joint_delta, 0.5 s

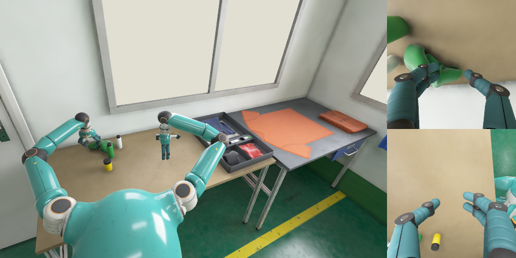R joints 133 79 -65 115 118 -105 -107, 425 -190 971, -1 0 -100, -100 2 1, 44, tips 0 -31 145, 12 30 147, -12 30 146. L joints 122 62 -72 71 -94 86 131, 696 240 873, 27 1 -96, -7 100 0, 48, tips 0 33 145, 12 -32 147, -12 -32 147. Torso joints 301. Base. Camera -444 -77 1727, 80 -24 -55, -24 -97 8

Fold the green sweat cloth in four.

R500500500500500500500499t500500500i500500500m500500500 L510487498475505519485510t500505500i500495500m500495500 B500500500
